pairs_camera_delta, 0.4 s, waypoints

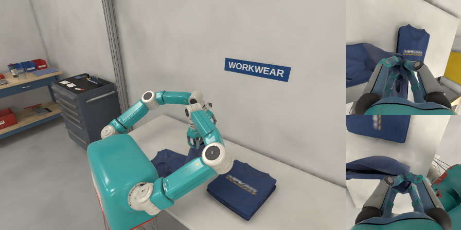R 121 163 1110, 10 85 51, -98 19 -11, 2, tips 0 -5 124, 7 0 123, 0 10 124, -13 0 123. L 235 77 1254, 51 79 35, 85 -52 -5, 6, tips 0 5 123, 11 0 123, 0 -14 120, -6 0 123. Base. Camera 1014, -4 -88 -48

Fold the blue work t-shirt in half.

R: position x=-39 y=+4 z=+33 rotation rx=+0.5 ry=+0.1 rz=-0.1 grip=-2 thumb thumb_x=+0 thumb_y=+24 thumb_z=-19 index index_x=-30 index_y=+0 index_z=-26 middle middle_x=+0 middle_y=-36 middle_z=-30 ring ring_x=+32 ring_y=+0 ring_z=-24 | L: position x=-39 y=+5 z=+33 rotation rx=+0.8 ry=-4.0 rz=+7.4 grip=-6 thumb thumb_x=+0 thumb_y=-23 thumb_z=-17 index index_x=-33 index_y=+0 index_z=-26 middle middle_x=+0 middle_y=+26 middle_z=-17 ring ring_x=+30 ring_y=+0 ring_z=-26 | base forward=+0 left=+0 turn_left=+0.0
